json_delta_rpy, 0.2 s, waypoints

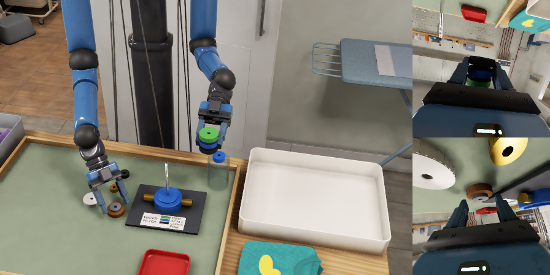R 615 -53 45, 58 40 -71, -56 83 0, 62. L 553 228 247, 92 -20 -35, 21 98 0, 53. Base. Camera 1611 207 1134, -77 1 -64, 0 100 1

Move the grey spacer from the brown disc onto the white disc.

{"right": {"grip": 0.29}, "left": {"position": {"x": 0.0, "y": 0.0, "z": 0.1}, "grip": 0.46}, "base": {"forward": 0.0, "left": -0.2, "turn_left": 0.0}}
